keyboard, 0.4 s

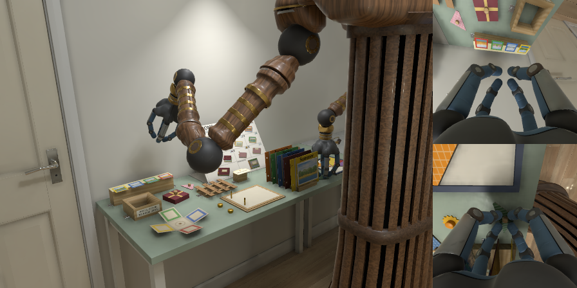R 506 623 1610, 0 100 0, -15 0 -99, 24, tips 0 -22 179, 22 0 178, 0 22 179, -22 0 179. L -257 346 1415, -46 85 27, 0 31 -95, 24, tips 0 22 179, 22 0 179, 0 -22 179, -21 0 179. Camera 646, -1 27 96, 100 5 0

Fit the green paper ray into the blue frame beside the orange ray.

R> d3 f1 w2 ring 1 0 0
